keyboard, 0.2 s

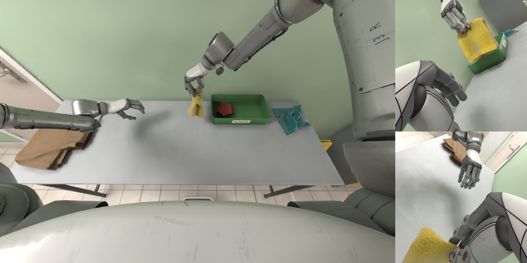R -11 456 518, 5 100 0, -100 5 0, 4, tips 16 36 134, 26 55 136, 7 57 136, -11 52 132. L -332 576 479, 41 88 22, -78 47 -42, 49, tips 13 -18 134, 25 -83 135, 7 -83 135, -12 -85 132. Base. Head 0 57. Camera 1494, 0 84 54, 100 0 0

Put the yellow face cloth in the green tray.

R> d1 x4 L> d1 r1 B 3 -53 0.0
